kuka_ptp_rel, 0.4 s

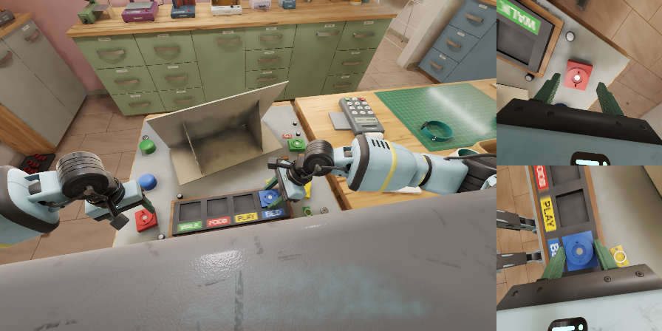R joints 65 50 -81 115 -104 55 -31, 363 -123 53, 0 50 -86, 100 1 0, 54. L joints 64 60 -72 123 -113 87 -102, 352 269 85, 1 -1 -100, -29 96 -1, 69. Torso joints 502. Base. Head -9 54. Camera 106 -11 597, 58 -9 -81, -16 -99 0

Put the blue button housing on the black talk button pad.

R: PTP_REL {A1 -0.17, A2 -0.06, A3 -0.03, A4 -0.24, A5 0.04, A6 -0.20, A7 -0.28}
R: GRIP(63.7)
